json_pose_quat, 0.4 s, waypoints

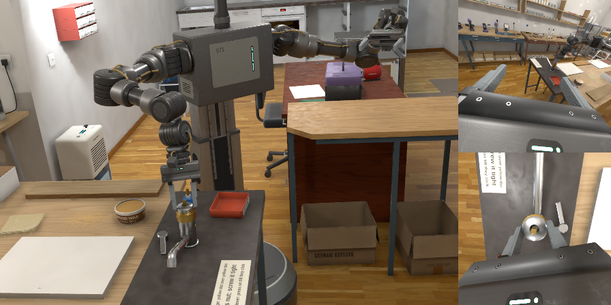R 598 -467 131, 28 -11 -95, -37 -93 0, 48. L 534 343 450, 44 -88 -17, -90 -44 -4, 110. Base. Camera 1802 -944 800, -82 43 -37, 49 87 -8
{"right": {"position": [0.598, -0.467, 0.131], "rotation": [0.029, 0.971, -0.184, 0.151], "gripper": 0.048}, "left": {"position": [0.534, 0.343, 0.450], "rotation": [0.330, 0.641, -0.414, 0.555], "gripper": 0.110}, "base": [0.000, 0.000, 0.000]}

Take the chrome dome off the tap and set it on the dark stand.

{"right": {"position": [0.598, -0.467, 0.142], "gripper": 0.037}}
